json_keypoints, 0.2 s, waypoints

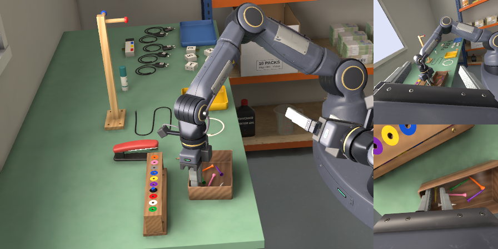R 546 -65 891, 0 0 -100, -52 -86 0, 19. L 341 203 1196, 23 -97 -7, -89 -18 -41, 110. Camera 790 1141 1789, -16 -85 -50, -97 22 -7
{"right": {"points": [546.7, -65.5, 1010.7, 556.3, -48.7, 890.7, 536.1, -82.2, 890.7]}, "left": {"points": [312.9, 319.2, 1204.5, 282.4, 190.9, 1169.4, 398.6, 214.6, 1222.7]}}

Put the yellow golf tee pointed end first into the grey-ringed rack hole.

{"right": {"points": [546.4, -65.3, 1000.3, 556.4, -48.6, 880.3, 536.1, -82.0, 880.3]}, "left": {"points": [312.7, 319.2, 1204.2, 282.3, 190.9, 1169.1, 398.4, 214.6, 1222.5]}}
